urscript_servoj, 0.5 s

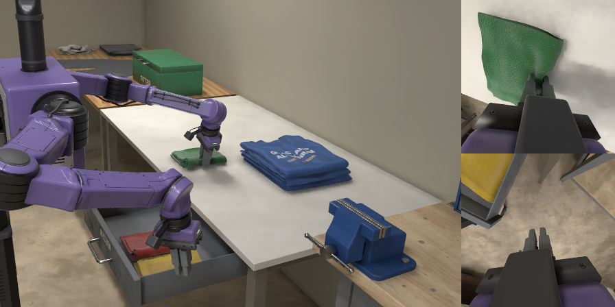R joints 86 127 73 136 -82 -79 -12, 268 -467 851, 14 1 -99, 70 -71 9, 9. L joints 76 15 92 52 -77 -110 74, 626 164 822, 0 26 -96, -1 -96 -26, 16. Torso joints 735. Base. Camera -145 -1397 1546, 46 81 -37, 88 -47 5
servoj([1.5016, 2.2127, 1.2805, 2.3658, -1.4249, -1.3747, -0.2105]) # right
rq_move(231) # right
servoj([1.3227, 0.2554, 1.6132, 0.9141, -1.3427, -1.9137, 1.2939]) # left
rq_move(212) # left
set_torso([0.735])
set_base([0.000, 0.000, 0.0000])

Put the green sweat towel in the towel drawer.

rq_move(229) # right
servoj([1.4016, 0.3202, 1.6239, 1.0210, -1.2347, -2.0477, 1.3790]) # left
rq_move(233) # left
set_base([0.000, 0.000, 0.0001])
